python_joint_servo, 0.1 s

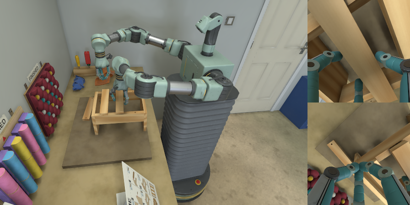R joints 103 33 -99 72 -115 111 75, 600 -240 268, 0 0 -100, -29 96 0, 0, tips 0 -7 146, 7 4 147, -6 4 147. L joints 97 2 -97 81 -116 101 43, 500 -69 205, 3 1 -100, 100 -9 3, 71, tips 0 44 147, 37 -22 147, -37 -21 147. Torso joints 426. Base. Camera 555 828 900, -22 -75 -63, -97 24 6
right.servo_j([1.792, 0.567, -1.735, 1.249, -2.005, 1.930, 1.316])
right.gripper.move(0.000)
right.move_thumb(0.000, -0.007, 0.146)
right.move_index(0.007, 0.004, 0.147)
right.move_middle(-0.006, 0.004, 0.147)
left.servo_j([1.685, 0.027, -1.698, 1.420, -2.022, 1.768, 0.748])
left.gripper.move(0.071)
left.move_thumb(0.000, 0.044, 0.147)
left.move_index(0.037, -0.022, 0.147)
left.move_middle(-0.037, -0.021, 0.147)
torso.move(0.426)
base.move(0.000, 0.000, 0.000)

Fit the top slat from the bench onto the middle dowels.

right.move_thumb(0.000, -0.004, 0.145)
right.move_index(0.003, 0.001, 0.144)
right.move_middle(-0.001, 0.002, 0.145)
left.servo_j([1.697, 0.026, -1.694, 1.415, -2.014, 1.777, 0.739])
left.gripper.move(0.070)
left.move_thumb(0.000, 0.044, 0.146)
left.move_index(0.037, -0.022, 0.146)
